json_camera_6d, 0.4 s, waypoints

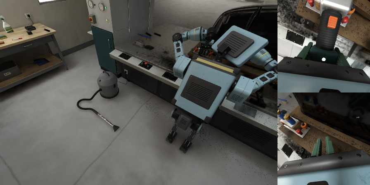R 986 -421 1439, -6 -11 99, 100 -3 6, 14. L 702 -458 1441, 12 50 86, 90 31 -31, 70. Base. Camera 1046, 1 -72 -70
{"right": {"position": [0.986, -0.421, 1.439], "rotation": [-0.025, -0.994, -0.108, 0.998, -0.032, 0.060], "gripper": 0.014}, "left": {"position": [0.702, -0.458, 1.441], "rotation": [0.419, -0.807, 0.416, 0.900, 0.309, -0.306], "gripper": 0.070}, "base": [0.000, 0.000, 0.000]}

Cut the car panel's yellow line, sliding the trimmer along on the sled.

{"right": {"position": [0.985, -0.421, 1.438], "rotation": [-0.025, -0.994, -0.108, 0.998, -0.032, 0.060], "gripper": 0.014}, "left": {"position": [0.702, -0.461, 1.442], "rotation": [0.417, -0.812, 0.408, 0.900, 0.309, -0.306], "gripper": 0.060}, "base": [0.000, 0.000, 0.000]}
